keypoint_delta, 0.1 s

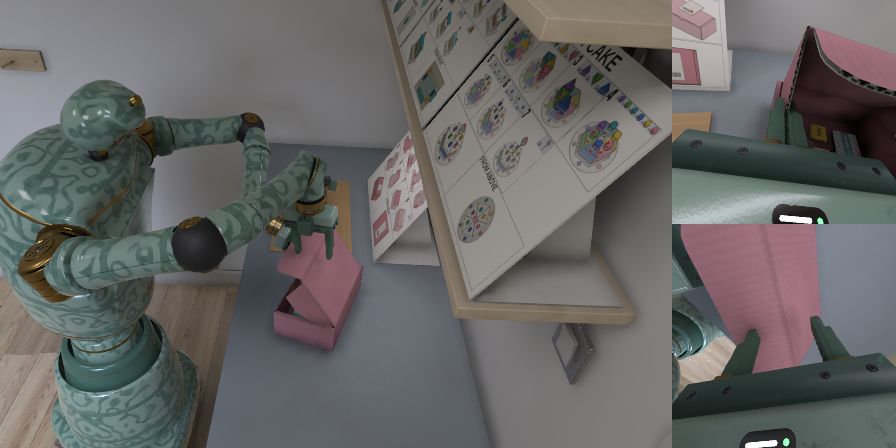R -6 780 872, 10 99 -3, 95 -10 -31, 65. L 19 878 994, 91 31 -29, -29 -2 -96, 2. Base. Camera 993, 4 62 78, 100 -6 0

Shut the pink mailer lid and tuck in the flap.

R503522499492496503484506506 L501498500501503505498502496
